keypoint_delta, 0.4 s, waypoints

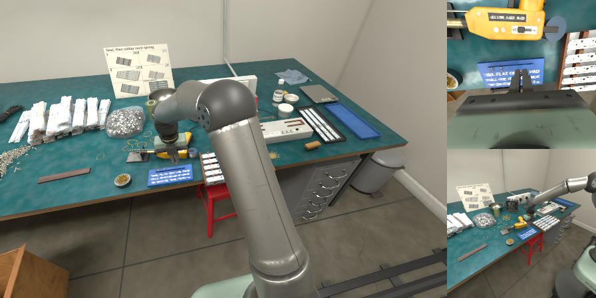R -195 577 526, 0 100 0, 98 0 19, 4. Base. Camera 641, 0 70 72, 100 0 0

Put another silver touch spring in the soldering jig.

R638497525497500498505500500 B500500500
